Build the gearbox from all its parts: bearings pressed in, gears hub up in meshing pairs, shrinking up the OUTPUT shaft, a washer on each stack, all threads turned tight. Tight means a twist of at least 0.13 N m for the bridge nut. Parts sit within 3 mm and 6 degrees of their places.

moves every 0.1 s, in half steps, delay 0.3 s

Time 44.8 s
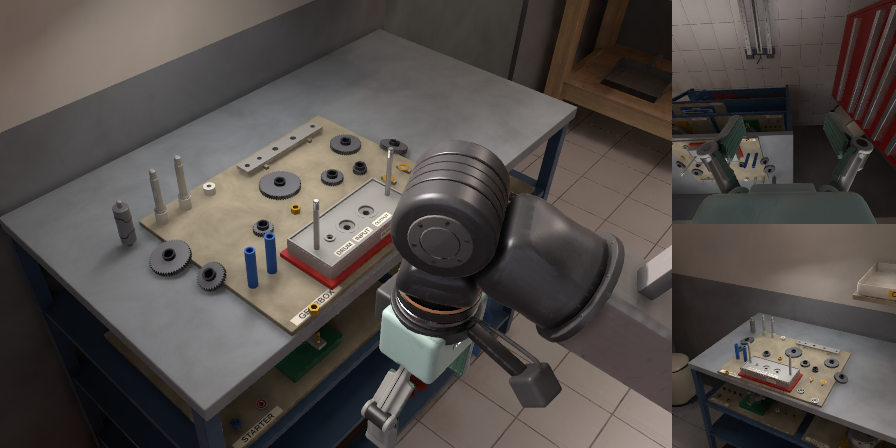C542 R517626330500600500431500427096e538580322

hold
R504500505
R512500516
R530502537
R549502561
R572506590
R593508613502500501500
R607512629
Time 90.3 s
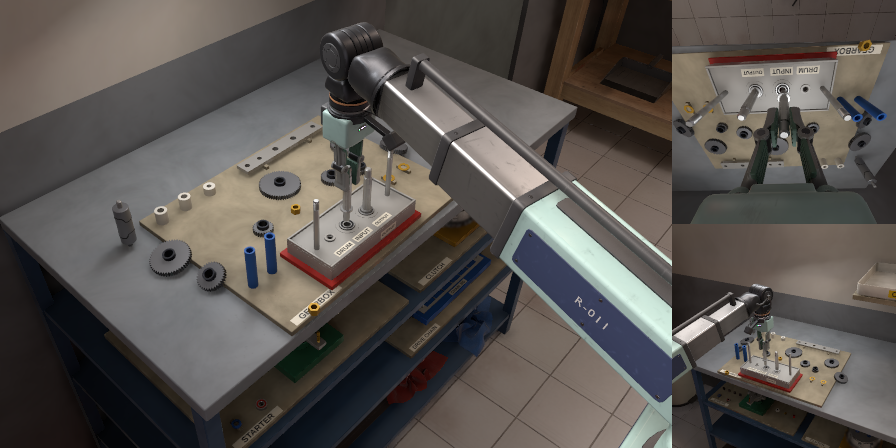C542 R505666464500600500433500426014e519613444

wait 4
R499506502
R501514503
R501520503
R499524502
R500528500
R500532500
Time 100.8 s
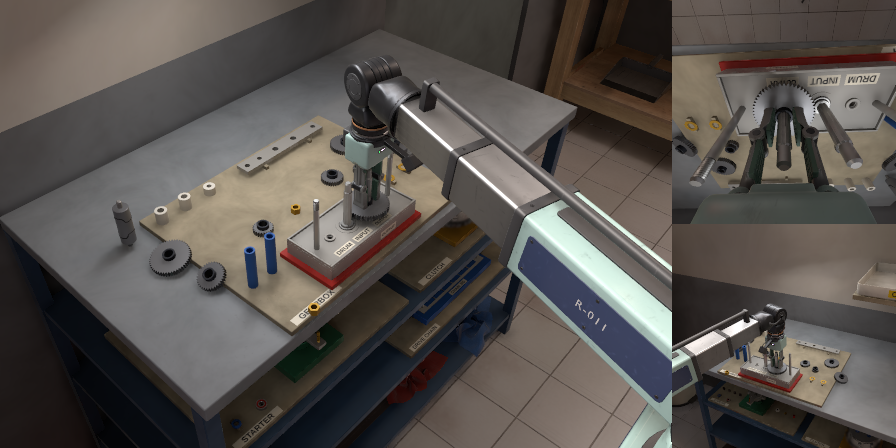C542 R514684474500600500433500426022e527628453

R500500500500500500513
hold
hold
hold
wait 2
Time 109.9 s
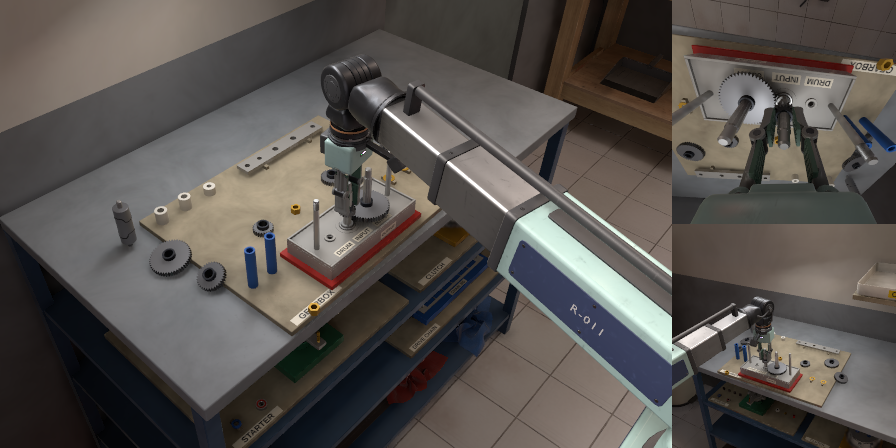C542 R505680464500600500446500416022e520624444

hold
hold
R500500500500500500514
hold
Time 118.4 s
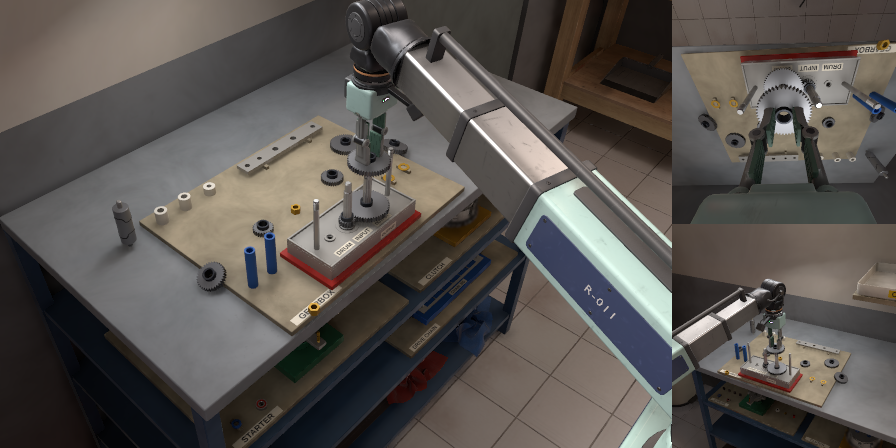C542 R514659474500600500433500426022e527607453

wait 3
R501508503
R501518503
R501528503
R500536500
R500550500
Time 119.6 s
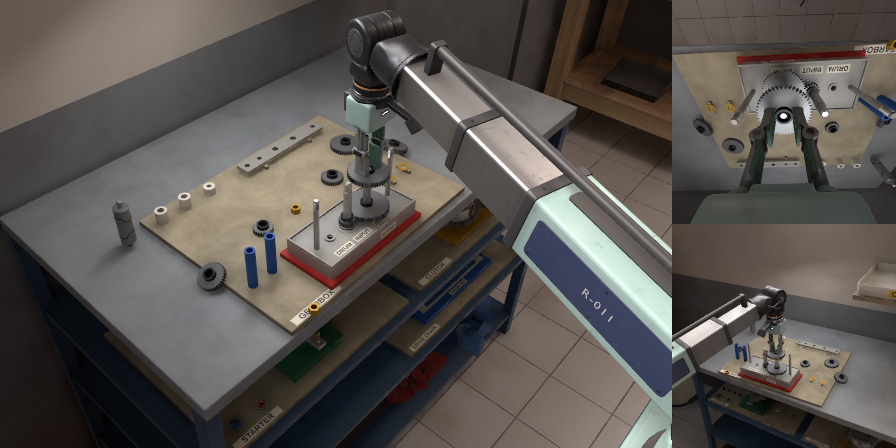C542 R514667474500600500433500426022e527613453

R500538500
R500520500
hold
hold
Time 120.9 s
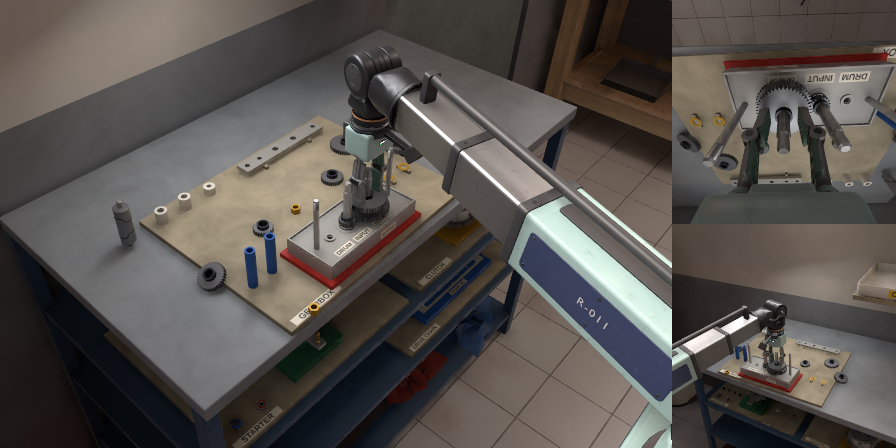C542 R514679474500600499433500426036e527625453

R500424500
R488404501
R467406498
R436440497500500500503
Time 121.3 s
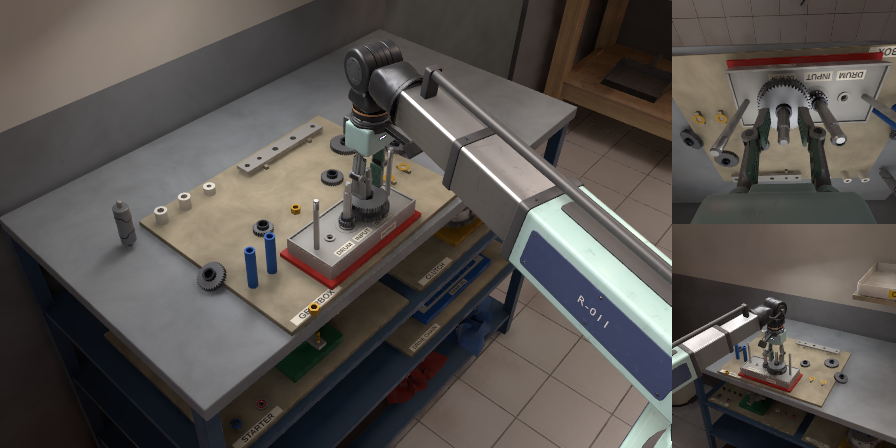C542 R514675474500600499433500426036e527623453

R404496496
R383544493
R371570494
R368580492
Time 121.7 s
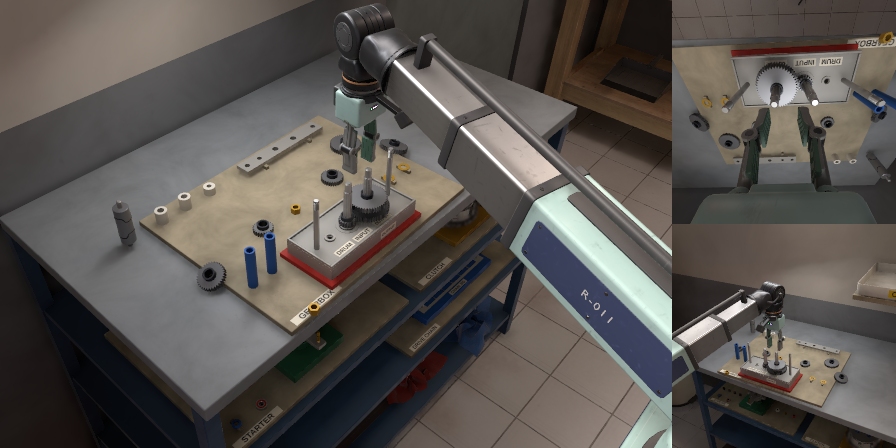C542 R508662474500600500433500426036e523611454

R367582494
R371580494501500503500
R380576494
R405566494
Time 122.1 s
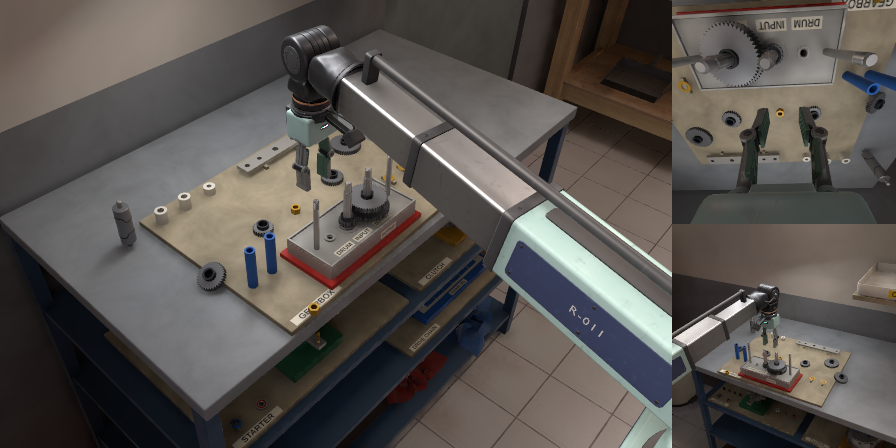C542 R488673473501600499433500426039e505618454

R437554495
R465538497
R485522499
hold
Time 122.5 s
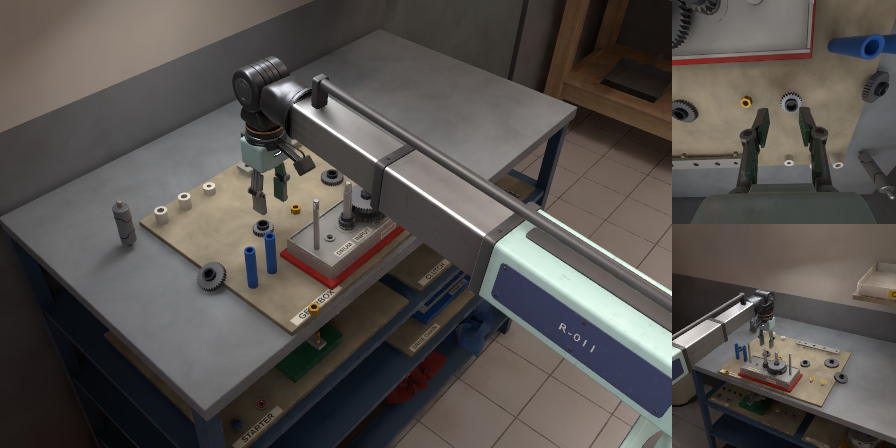C542 R470685472500600500433500426039e488628454

hold
hold
hold
hold
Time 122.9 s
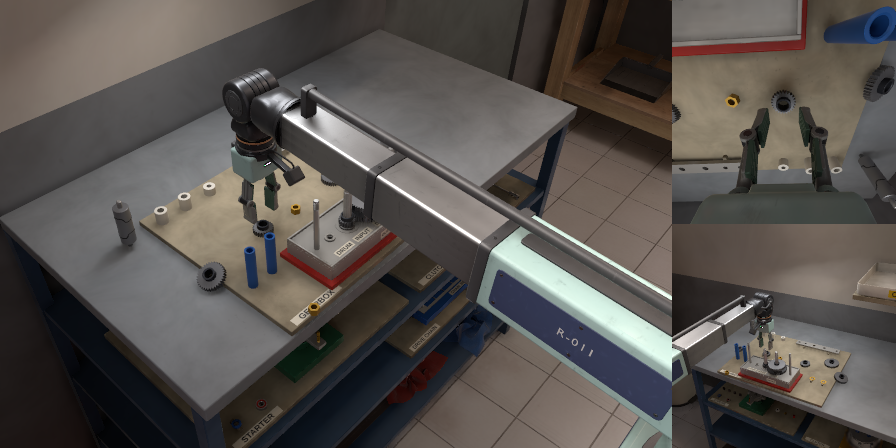C542 R466689472499600500433499426039e484633454

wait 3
R500514500
R501528498
R501540498
R501542498
R500530500
R500516500
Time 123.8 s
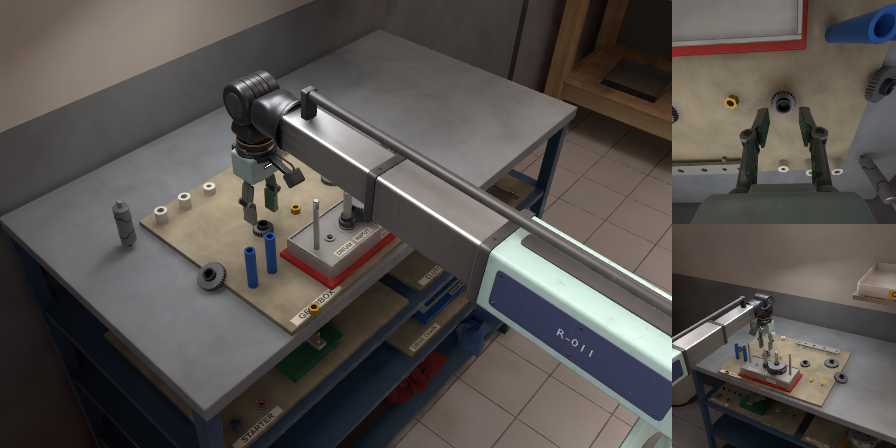C542 R467690472499600500433499426039e484634454

hold
hold
R500502500500500500473
hold
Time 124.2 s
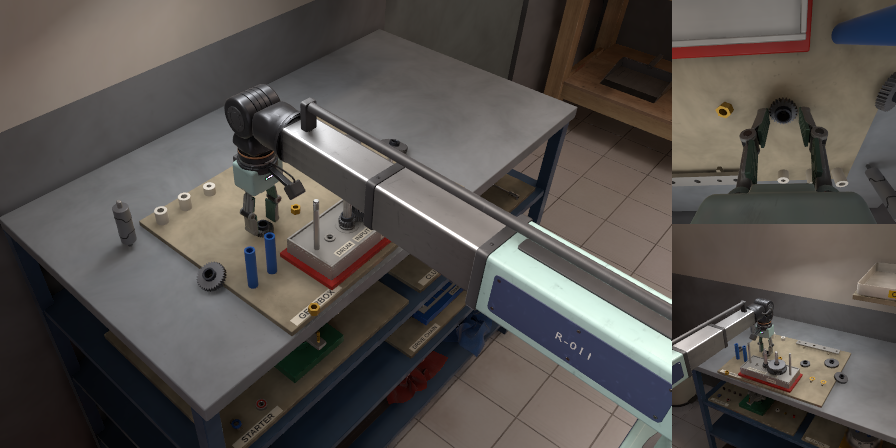C542 R467696472499600500433499426039e484639454

hold
hold
hold
hold
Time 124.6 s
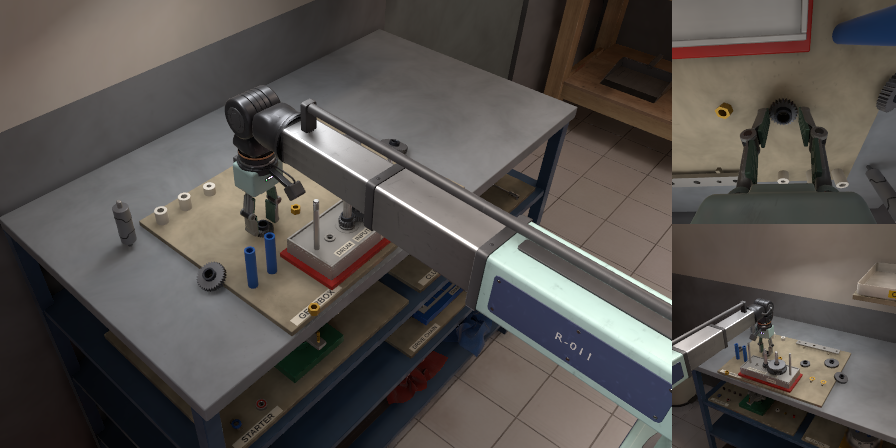C542 R467696472499600500433499426033e484639454

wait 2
R502486501
R502470501
R507440499
R518412496
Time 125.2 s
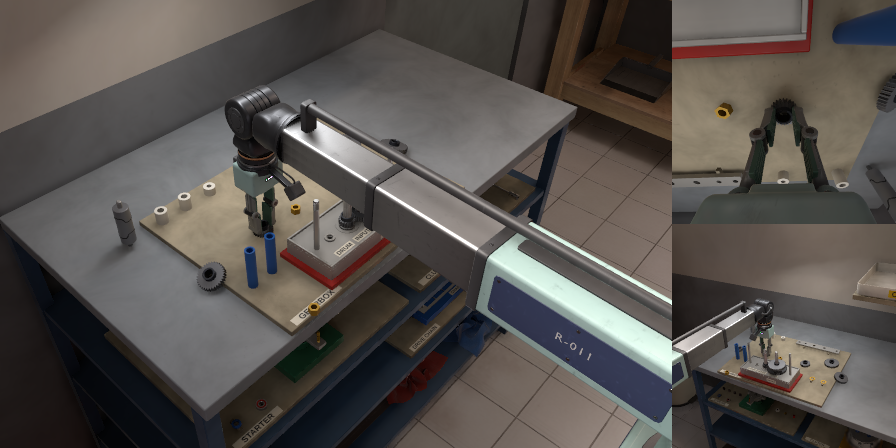C542 R467696472499600500433499426021e484639454

R539390491
R561382488
R587388481
R607398478
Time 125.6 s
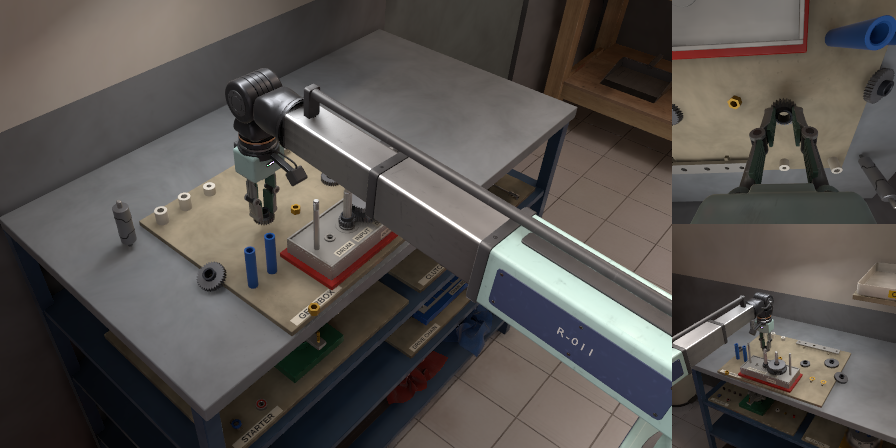C542 R468686472499600500433499426021e485632454

R621410474
R625420475
R621434474
R610448478
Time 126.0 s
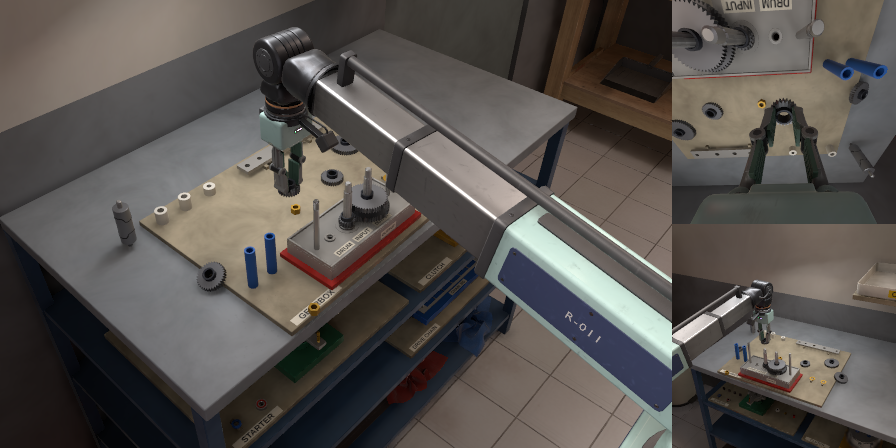C542 R482668469499600500433499426021e497617451

R579478484
R546504491
R520514497
hold
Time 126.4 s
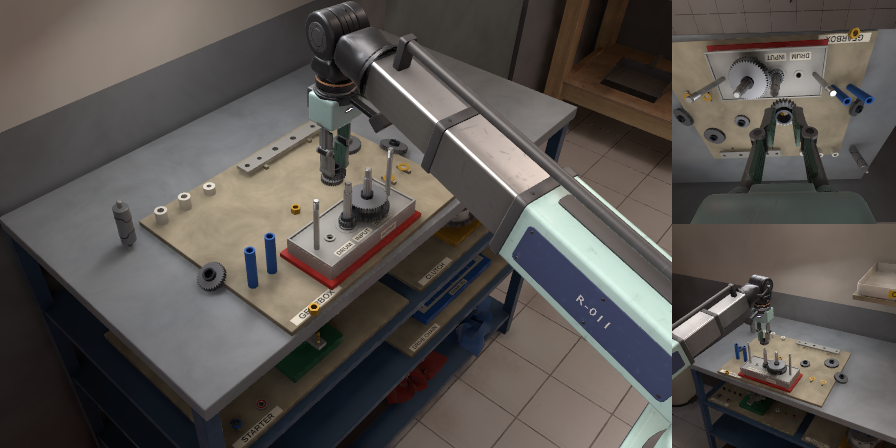C542 R501658465499600500433499426021e515607446

hold
hold
hold
hold
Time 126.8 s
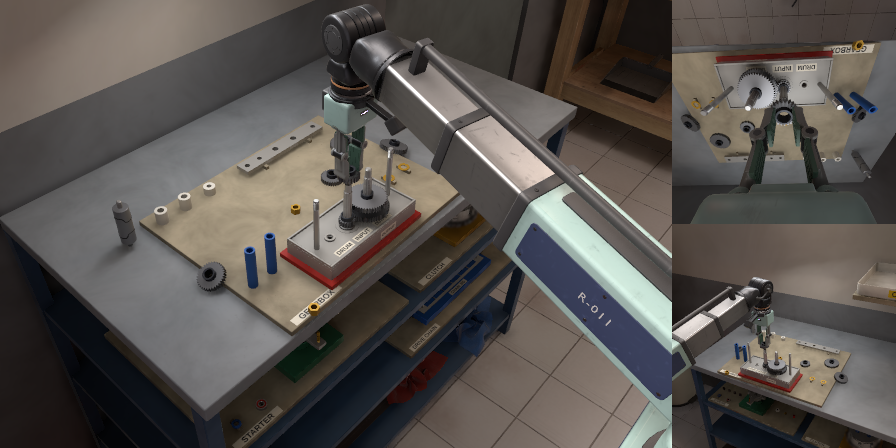C542 R505659464499600500433499426021e520608445

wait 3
R500508500500508500500
R500518500500514500500
R500530500500514500500
R500538500
R500552500
R500566500
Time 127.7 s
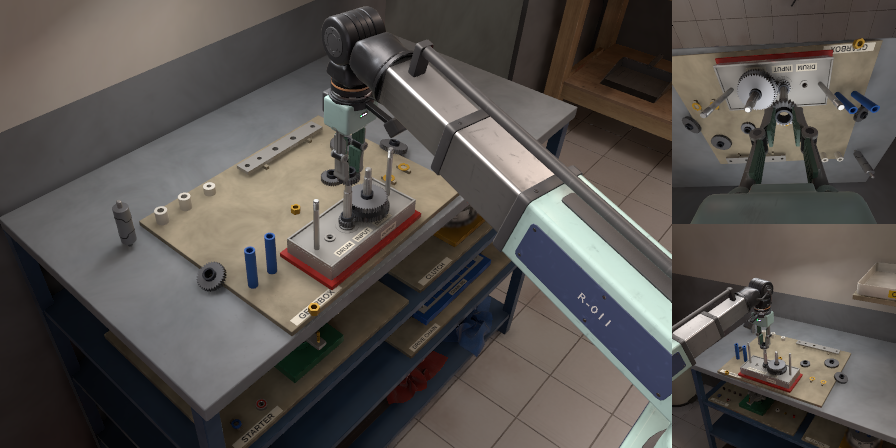C542 R505660464499600500430499428021e520609445

R500576500
R500574500
R500560500
R500540500
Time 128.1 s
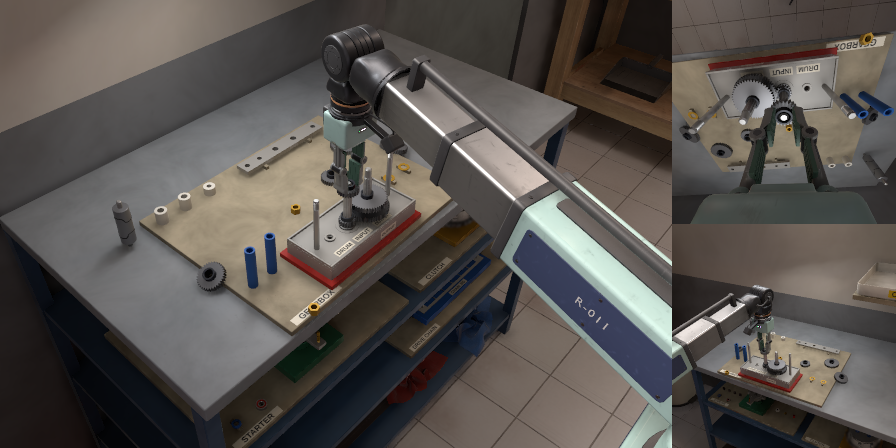C542 R505668464499600500428499431021e520615444

R500522500
hold
hold
hold
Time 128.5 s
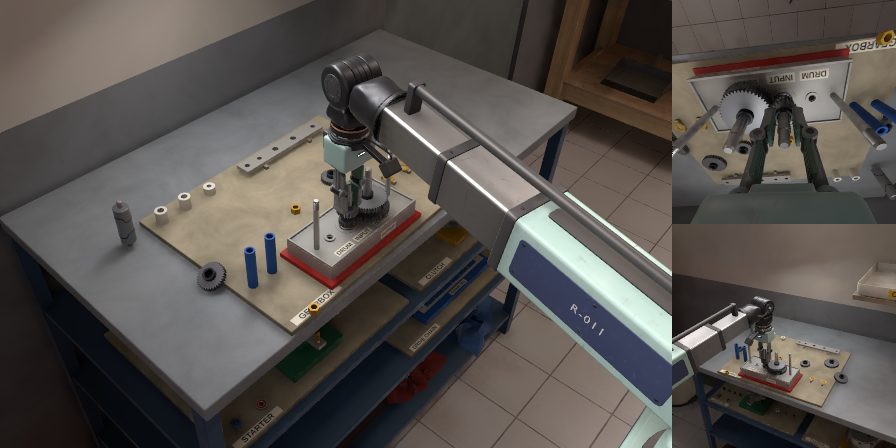C542 R505679464499600500428499431021e520624444

hold
R500500500500500500515
hold
hold
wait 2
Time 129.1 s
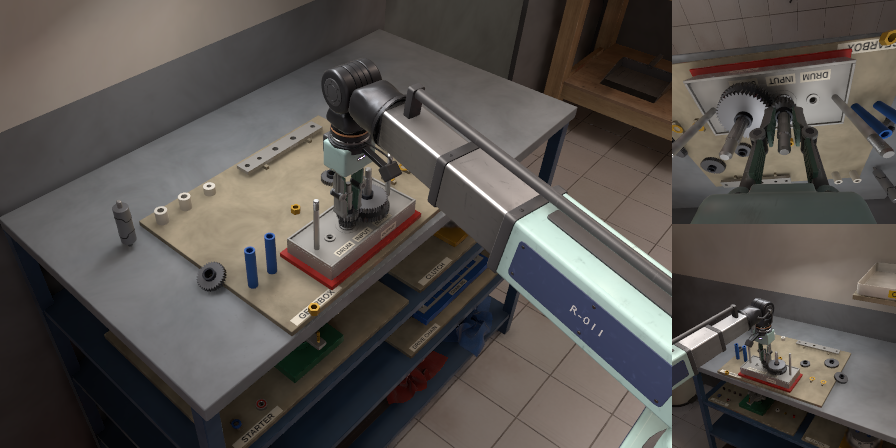C542 R505680464499600500428499431021e520625444

hold
R500494500
R500482500
R500458500
R500428500
R500408513
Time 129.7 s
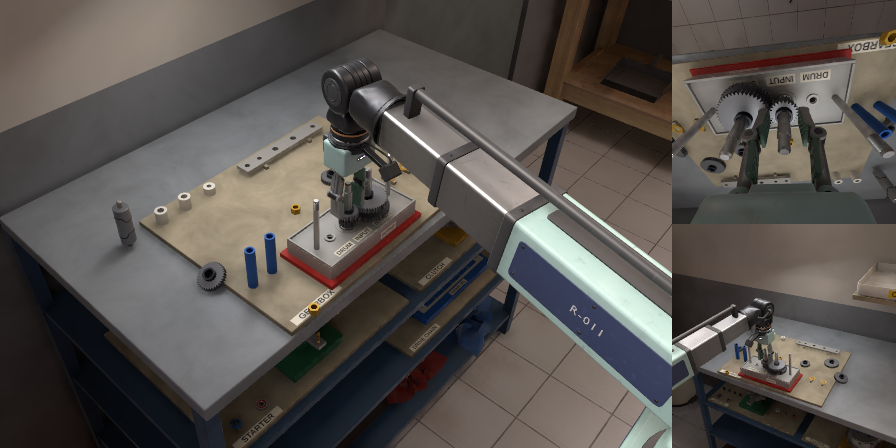C542 R505680464499600500428499431036e520625444

R499402543
R499430577500498500500
R498476608
R498518629500496500500
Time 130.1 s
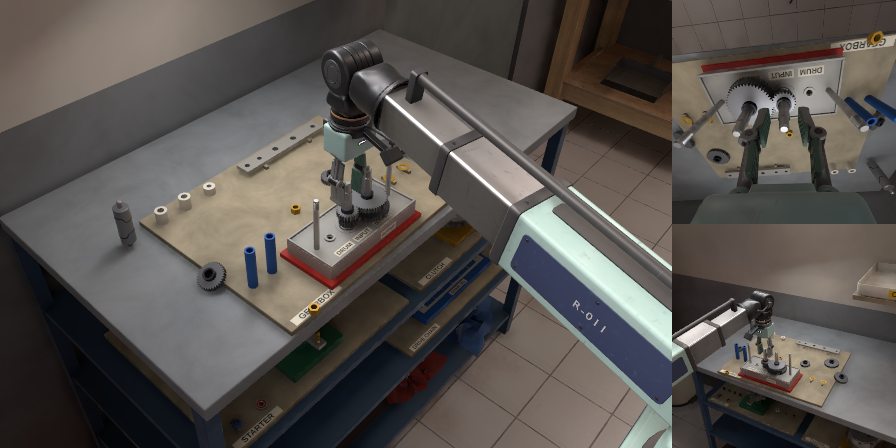C542 R505670465499600500428499431036e520617445

R497542640
R498552642500496500500
R498554642500496500500
R498556642501496498500
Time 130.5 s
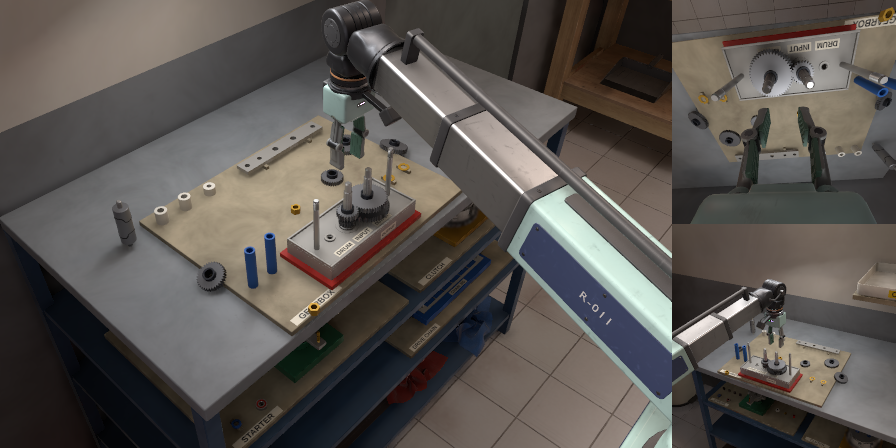C542 R505663479499600500429499430036e519611459

R498556642501496498500
R501558641503496499500
R503560641502496501500
R508562632502496501500
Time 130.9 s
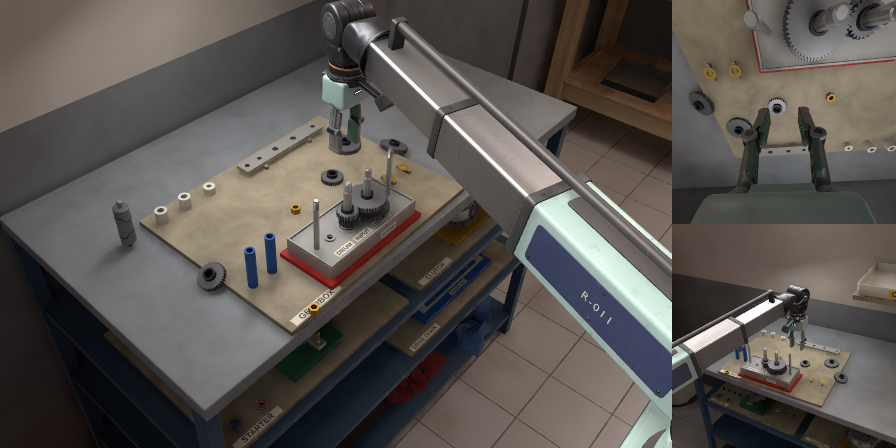C542 R504671502499600499430499429036e517618481

R511560622500496500500
R512552600
R511540572
R508526543
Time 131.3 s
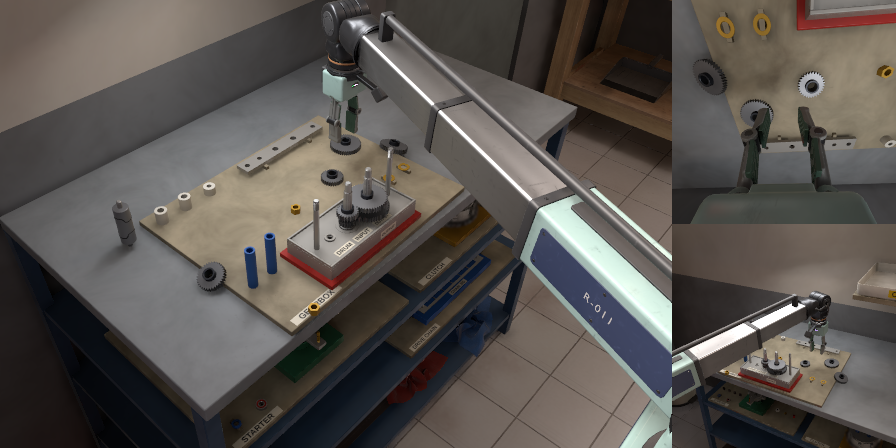C542 R505681525500600500432499427036e516626503

R504512522
hold
R501502503
hold
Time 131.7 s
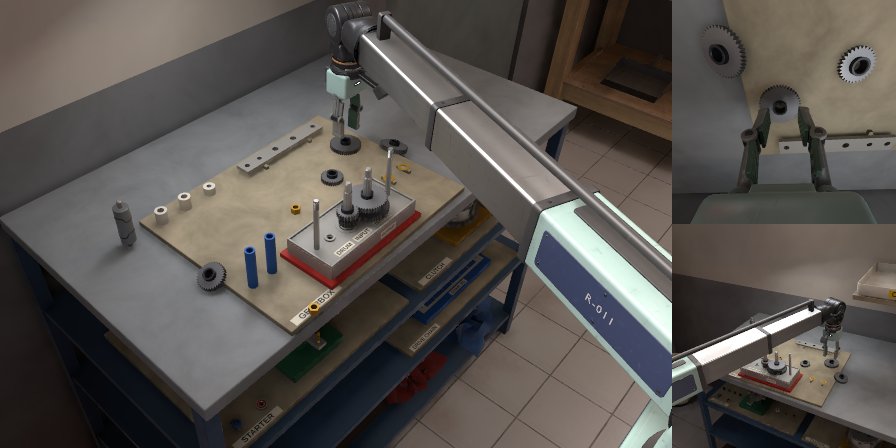C542 R506688538500600499433499426036e517632516

hold
hold
hold
hold
hold
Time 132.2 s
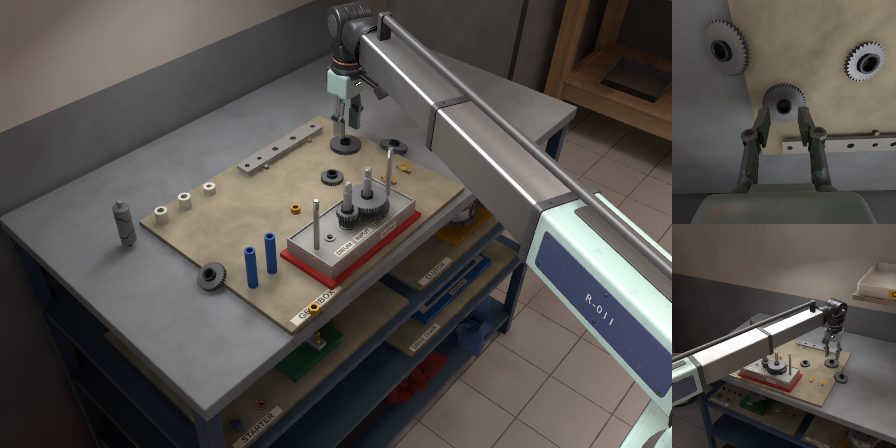C542 R507689539500600500433500426036e517633517

R497514501
R497526501
R497538501
R497540501
R499528502
R499516502
R500506500
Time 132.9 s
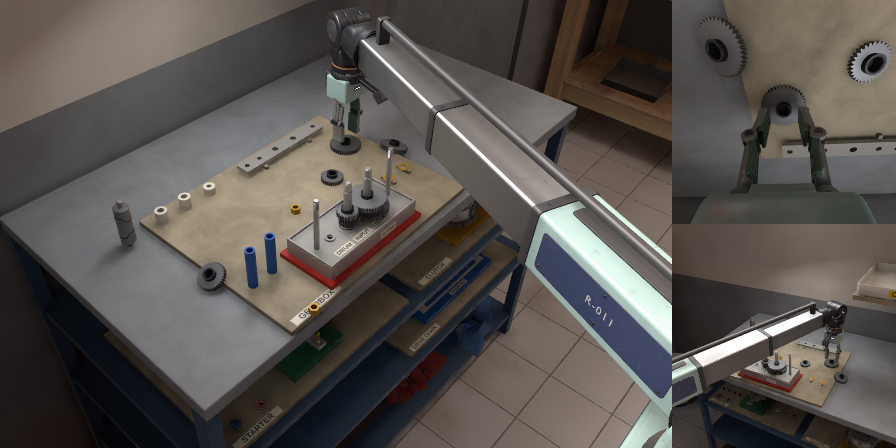C542 R506692540500600500433500426036e517636517

hold
R500500500500500500476
R500500500
hold
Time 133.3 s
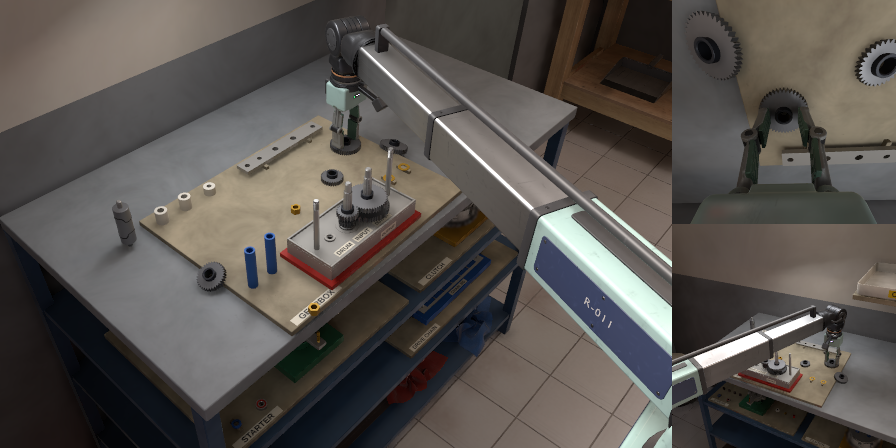C542 R506696540500600500433500426036e517639517

hold
hold
hold
hold
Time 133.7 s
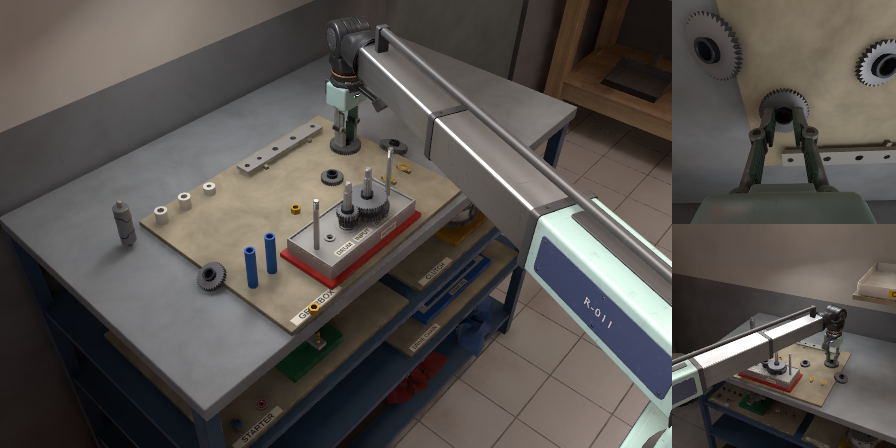C542 R506696540500600500433500426022e517639517

hold
R501488498
R498474495
R495450475
R490430451
R489412424
R493406403
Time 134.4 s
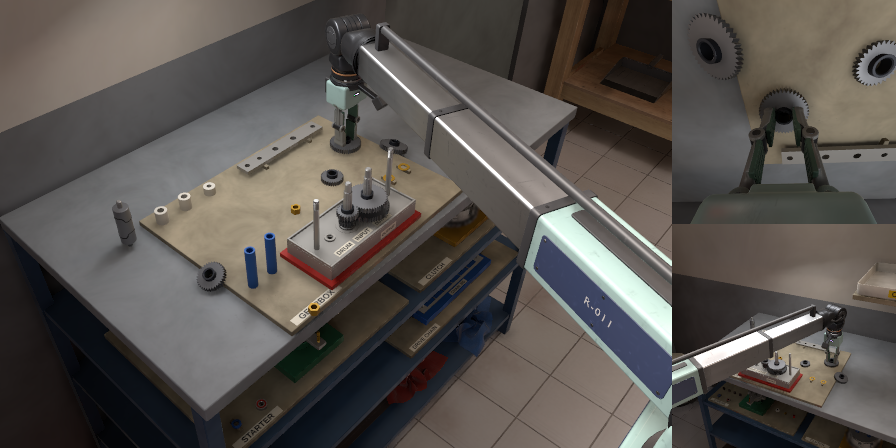C542 R506694539500600500433500426022e517638517

R504410388
R512416377
R518424371
R523428369
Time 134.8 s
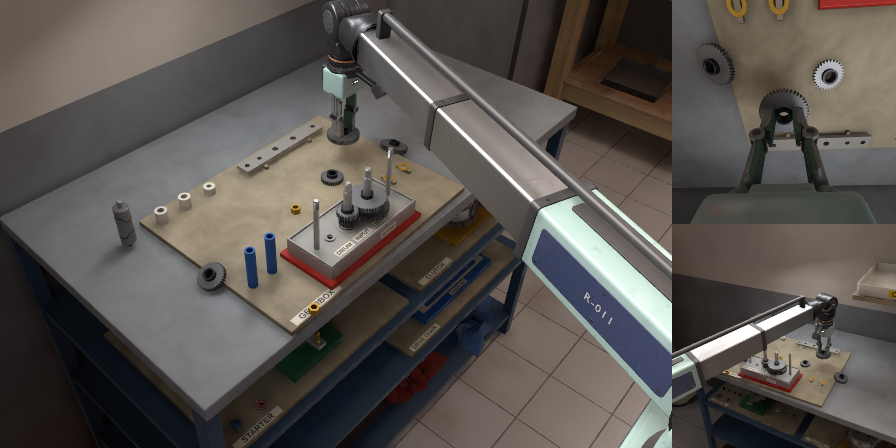C542 R505681527500600500433500426022e516627507

R526428368
R526428368
R524428367
R525434370
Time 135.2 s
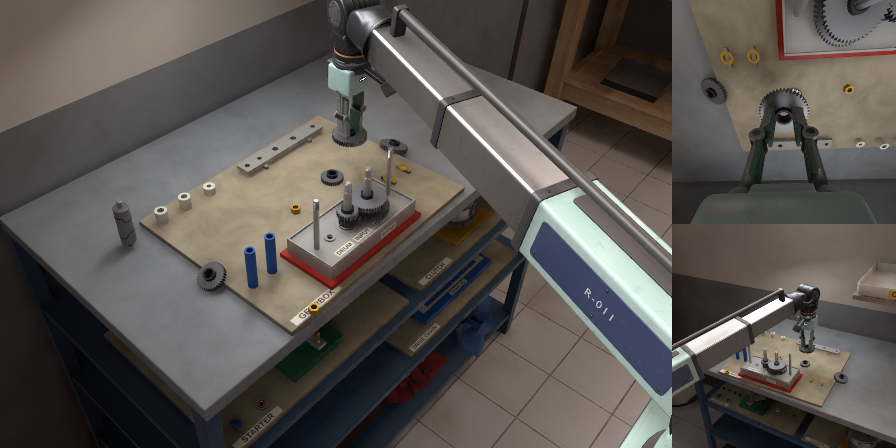C542 R508668507500600500433500426022e519616487

R524456381
R520482397
R513508430
R508522461
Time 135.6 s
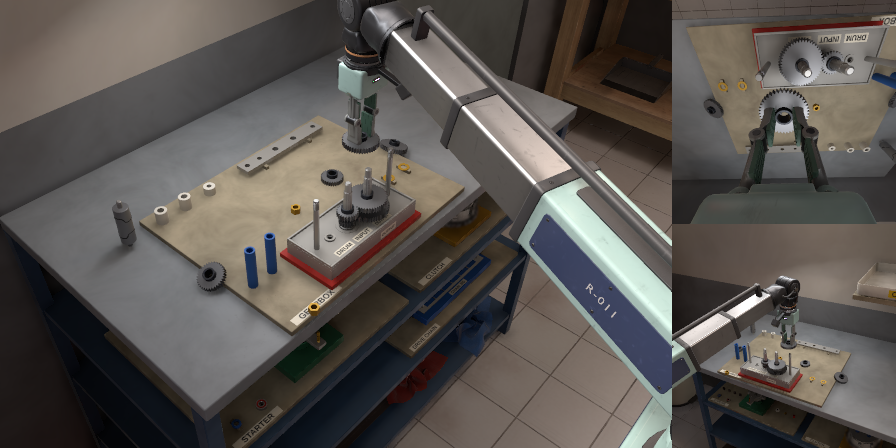C542 R512657486500600500433500426022e524607467

R503520486
hold
hold
hold
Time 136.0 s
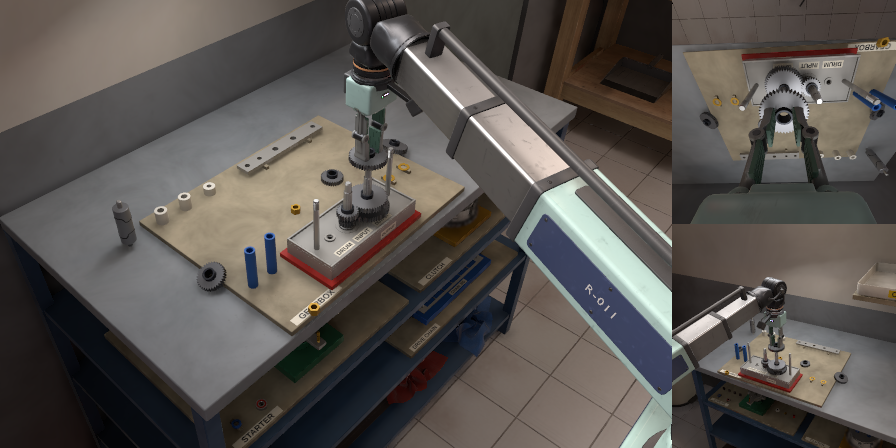C542 R514658474500600500433500426022e527606454

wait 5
R501508498
R503520499
R503534499
R502544501
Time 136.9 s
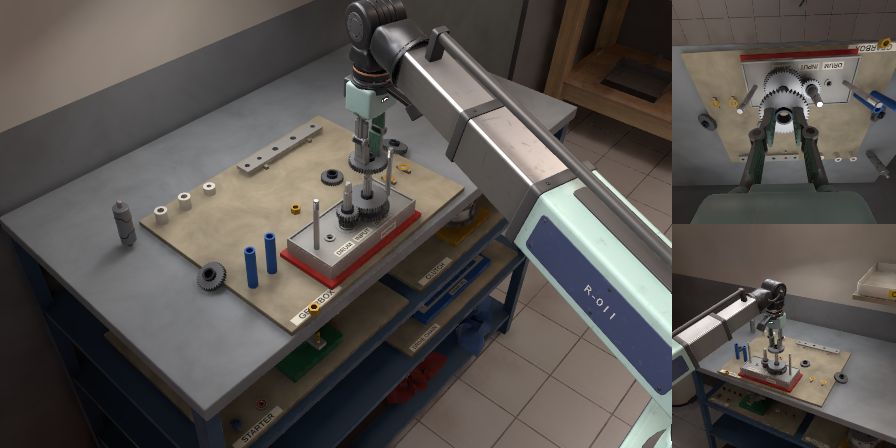C542 R514659474500600500433500426022e527608454

R500558500
R500568500
R500560500
R500544500
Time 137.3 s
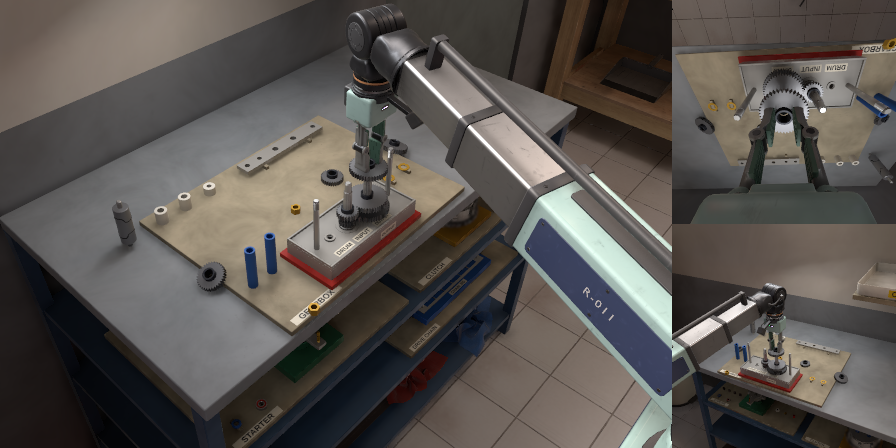C542 R514664474500600500433500426022e527612453

hold
hold
R500502500
hold
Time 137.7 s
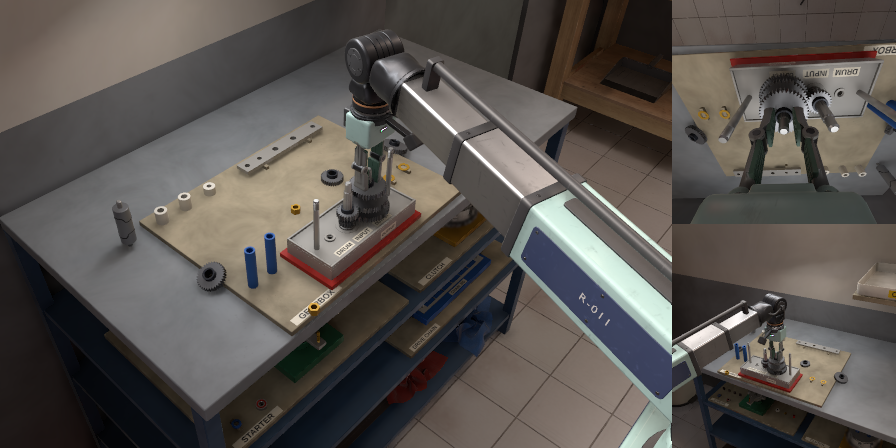C542 R514674474500600500433500426022e527620453

hold
hold
R500500500500500500513
hold
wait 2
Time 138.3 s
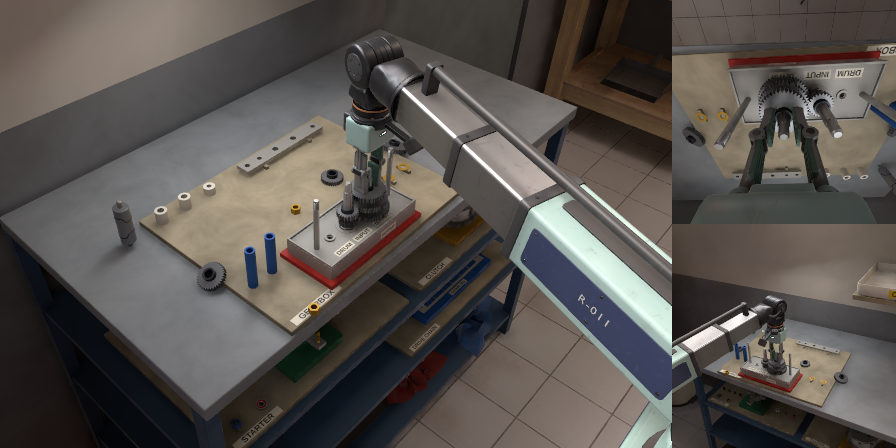C542 R514675474500600500433500426022e527621453

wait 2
R500494500
R500480500
R498456504
R496426512
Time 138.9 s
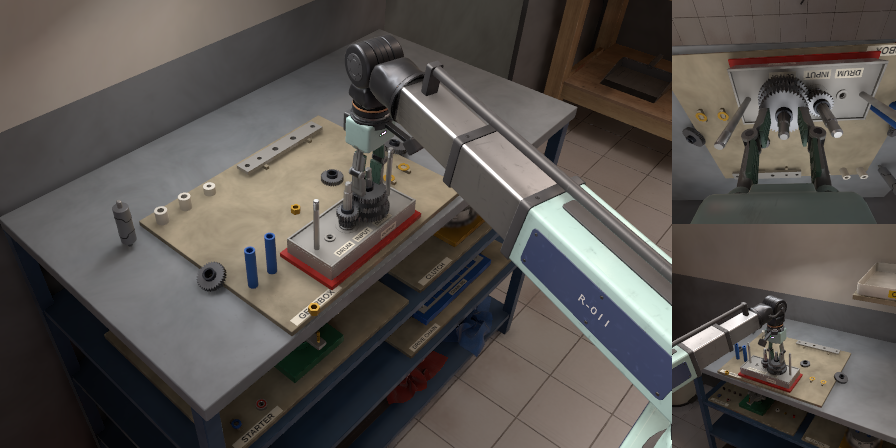C542 R514675474500600500433500426036e527621453

R484426537500500500503
R468454576
R454496609
R447530628
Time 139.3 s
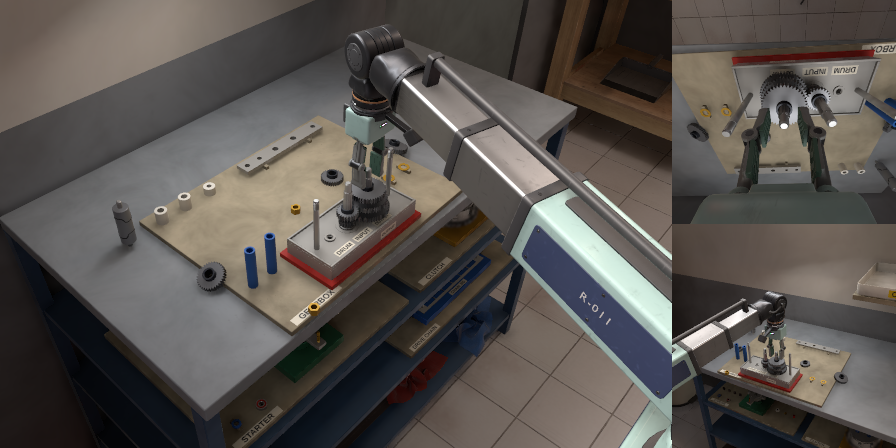C542 R514669475500600500433500426036e527616454

R445552632
R447568628
R454584609
R466598579
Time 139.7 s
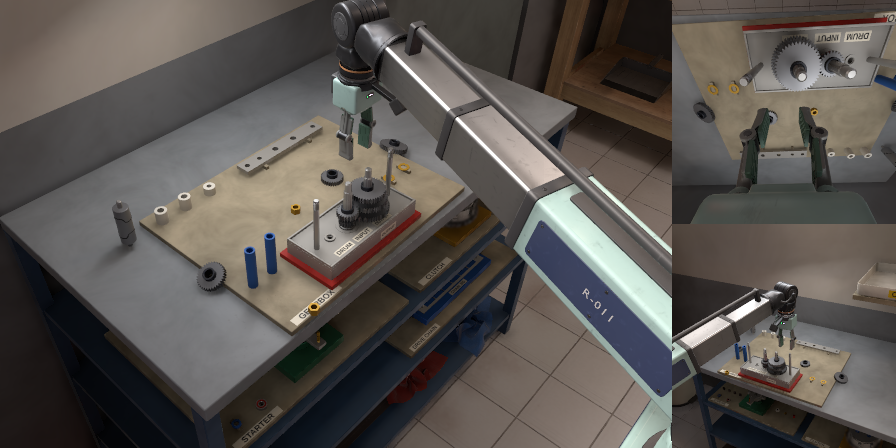C542 R508665489500600500433500426039e520613468

R479596548
R490580522
R498552508
R499528502
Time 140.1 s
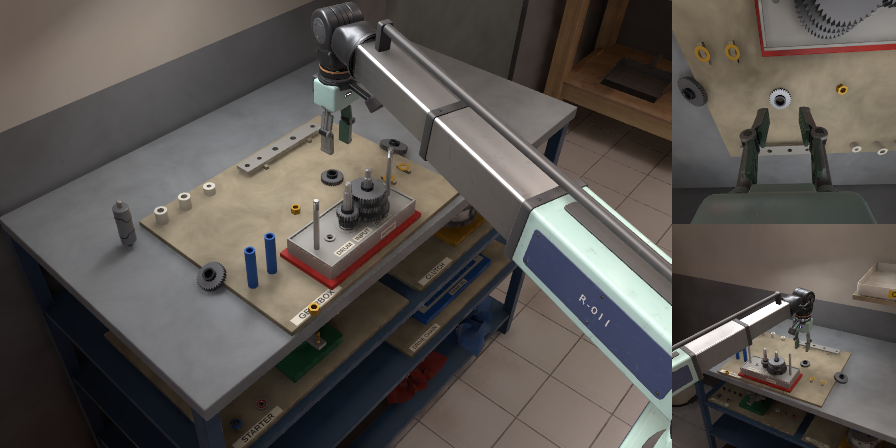C542 R500678508500600499433499426039e513623486

hold
R500504500
hold
hold
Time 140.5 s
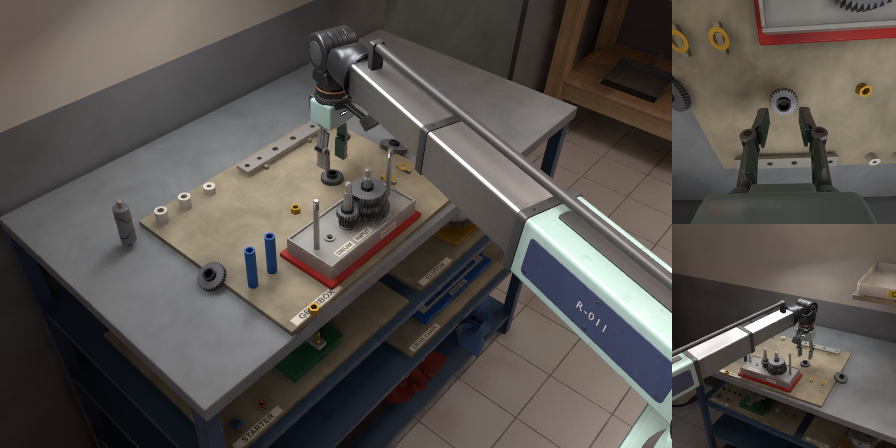C542 R499688510500600500433500426039e511632489

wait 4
R500514500
R500528500
R500540500
R500540500
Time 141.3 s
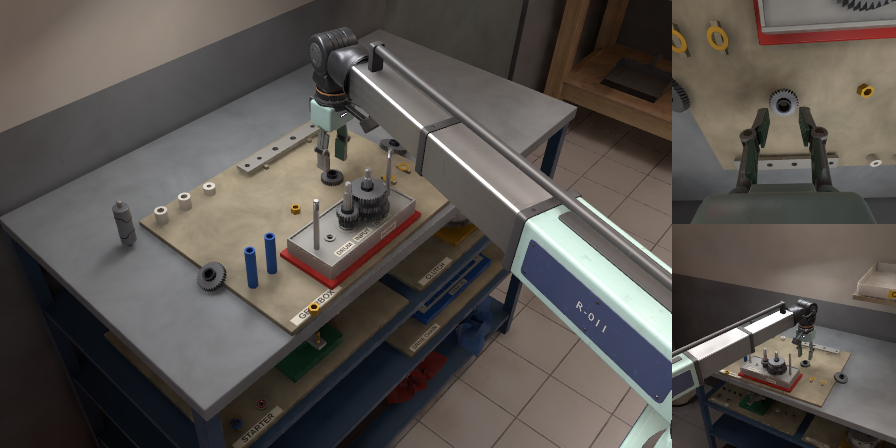C542 R499689510500600500433500426039e512633489

R500528500
R500516500
hold
hold
